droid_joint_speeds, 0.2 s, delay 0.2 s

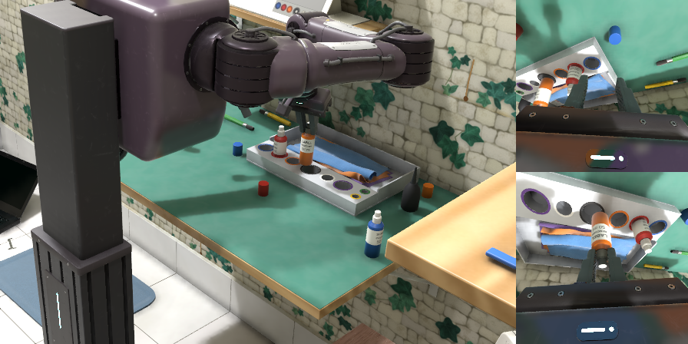R joints 88 24 -96 105 -71 -25 148, 502 -7 142, 40 14 -91, -32 95 0, 16. L joints 0 0 -10 124 40 -104 -58, 469 176 138, 37 -21 -91, 51 86 1, 41. Torso joints 769. Base. Camera -694 -990 852, 64 61 -48, 71 -71 5

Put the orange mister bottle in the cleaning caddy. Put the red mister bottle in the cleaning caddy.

[0.00, -0.10, 0.00, -0.07, -0.02, 0.00, 0.04, 1.00, 0.05, 0.19, -0.11, -0.06, 0.61, -0.05, -0.44, 0.63, -0.005, 0.000, 0.000, 0.00]
